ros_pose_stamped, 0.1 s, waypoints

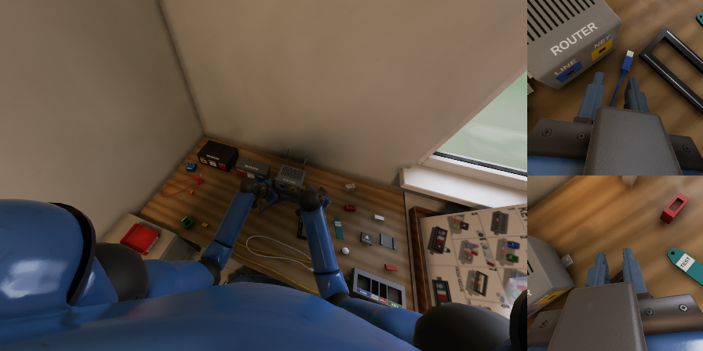R 522 -189 99, 55 -41 -73, -61 -79 -2, 22. L 525 -20 69, 35 -62 -70, -87 -49 0, 30. Base. Camera 103 11 789, 58 9 -81, 15 -99 0
right_pose: {position: {x: 0.5225, y: -0.1892, z: 0.0993}, orientation: {x: 0.880, y: -0.305, z: 0.348, w: 0.110}}
right_gripper: {position: 0.0218}
left_pose: {position: {x: 0.5246, y: -0.0202, z: 0.0687}, orientation: {x: 0.796, y: -0.465, z: 0.336, w: 0.194}}
left_gripper: {position: 0.0300}
base: {forward: 0.0000, left: 0.0000, turn_left: 0.000}

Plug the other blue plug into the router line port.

right_pose: {position: {x: 0.5200, y: -0.1997, z: 0.1033}, orientation: {x: 0.872, y: -0.277, z: 0.385, w: 0.122}}
left_pose: {position: {x: 0.5197, y: -0.0412, z: 0.0687}, orientation: {x: 0.764, y: -0.516, z: 0.323, w: 0.215}}
base: {forward: 0.0005, left: 0.0000, turn_left: -0.001}
